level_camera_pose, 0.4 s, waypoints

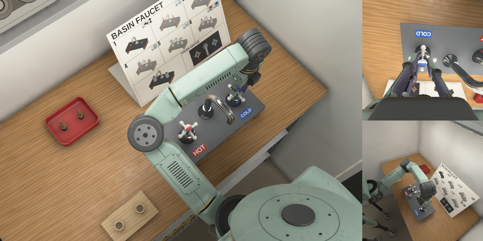R 234 1174 596, 0 100 0, -73 0 -68, 21. Base. Camera 1328, 4 92 38, 100 -5 0
R558794399500600500427500432021 B500500500

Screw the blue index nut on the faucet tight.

R558794399500600500401500514011
